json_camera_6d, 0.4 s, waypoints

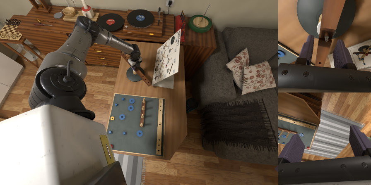R 455 269 314, 0 38 93, 41 84 -35, 94. L -29 -215 929, 2 40 92, 80 -55 23, 42. Base. Head 66 68. Camera 906, 0 -38 -92
{"right": {"position": [0.455, 0.269, 0.314], "rotation": [0.913, -0.378, 0.155, 0.408, 0.844, -0.347], "gripper": 0.094}, "left": {"position": [-0.029, -0.215, 0.929], "rotation": [-0.598, -0.731, 0.328, 0.801, -0.553, 0.228], "gripper": 0.042}, "base": [0.000, 0.000, 0.000], "head": [1.150, 1.181]}

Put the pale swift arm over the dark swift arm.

{"right": {"position": [0.455, 0.269, 0.314], "rotation": [0.913, -0.378, 0.154, 0.408, 0.844, -0.347], "gripper": 0.094}, "left": {"position": [0.006, -0.156, 0.873], "rotation": [-0.478, -0.804, 0.354, 0.878, -0.443, 0.181], "gripper": 0.039}, "base": [0.000, 0.000, 0.000], "head": [1.149, 1.181]}
